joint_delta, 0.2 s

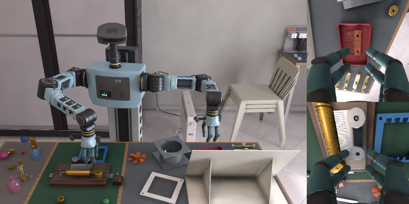R joints 100 11 -105 78 -77 80 56, 498 0 882, 0 0 -100, -99 -14 0, 32, tips 18 -24 131, 19 24 131, -19 24 131, -19 -24 131. L joints 102 116 -92 111 88 -100 16, 275 551 920, 0 0 -100, -94 -35 0, 31, tips 19 23 131, 19 -24 131, -19 -23 131, -19 23 131. Torso joints 623. Base. Camera 1536 478 1733, -88 -15 -45, -17 99 0

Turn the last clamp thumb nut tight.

R498524508544486497162499t500500500i500500500m500500500r500500500 L500500499500500501500501t500500500i500500500m500500500r500499500 B500500500
